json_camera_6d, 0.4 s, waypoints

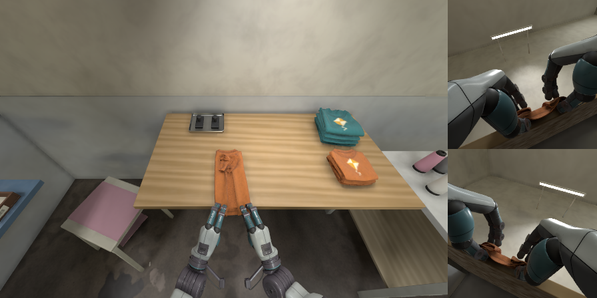R 83 245 677, -34 -56 76, -7 -79 -62, 17, tips 21 37 153, 30 75 155, 6 75 154. L -10 243 676, 33 -57 75, -6 78 62, 21, tips 21 -35 153, 30 -78 154, 6 -74 154. Base. Head 0 48. Camera 672, 0 -67 -74
{"right": {"position": [0.083, 0.245, 0.677], "rotation": [-0.939, 0.259, -0.226, -0.069, -0.785, -0.615], "gripper": 0.017, "thumb": [0.021, 0.037, 0.153], "index": [0.030, 0.075, 0.155], "middle": [0.006, 0.075, 0.154]}, "left": {"position": [-0.010, 0.243, 0.676], "rotation": [0.942, 0.248, -0.227, -0.057, 0.783, 0.619], "gripper": 0.021, "thumb": [0.021, -0.035, 0.153], "index": [0.030, -0.078, 0.154], "middle": [0.006, -0.074, 0.154]}, "base": [0.000, 0.000, 0.000], "head": [0.000, 0.837]}

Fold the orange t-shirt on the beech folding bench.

{"right": {"position": [0.083, 0.245, 0.677], "rotation": [-0.939, 0.259, -0.226, -0.069, -0.785, -0.616], "gripper": 0.002, "thumb": [0.022, 0.045, 0.153], "index": [0.030, 0.066, 0.155], "middle": [0.006, 0.067, 0.155]}, "left": {"position": [-0.010, 0.242, 0.675], "rotation": [0.942, 0.248, -0.227, -0.057, 0.783, 0.619], "gripper": 0.007, "thumb": [0.022, -0.042, 0.153], "index": [0.030, -0.071, 0.154], "middle": [0.006, -0.066, 0.155]}, "base": [0.000, 0.000, 0.000], "head": [0.000, 0.837]}
